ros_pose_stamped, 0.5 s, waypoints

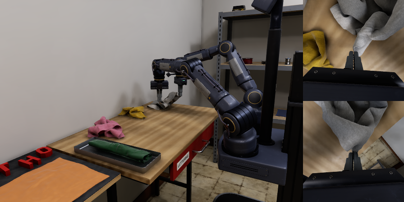R 543 -252 885, 0 0 -100, 76 -65 0, 2. L 597 -54 884, 3 -3 -100, -83 -56 -1, 2. Base. Camera -107 1166 1219, 52 -82 -24, -85 -53 -3
right_pose: {position: {x: 0.5426, y: -0.2517, z: 0.8847}, orientation: {x: -0.908, y: -0.420, z: -0.002, w: 0.001}}
right_gripper: {position: 0.0023}
left_pose: {position: {x: 0.5974, y: -0.0545, z: 0.8844}, orientation: {x: 0.882, y: -0.471, z: 0.018, w: 0.006}}
left_gripper: {position: 0.0018}
base: {forward: 0.0000, left: 0.0000, turn_left: 0.000}

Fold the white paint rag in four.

right_pose: {position: {x: 0.5042, y: -0.2361, z: 0.9369}, orientation: {x: -0.832, y: -0.554, z: -0.001, w: 0.000}}
right_gripper: {position: 0.0030}
left_pose: {position: {x: 0.5329, y: -0.0167, z: 0.9366}, orientation: {x: 0.821, y: -0.571, z: -0.001, w: 0.003}}
left_gripper: {position: 0.0029}
base: {forward: 0.0000, left: -0.0001, turn_left: 0.000}
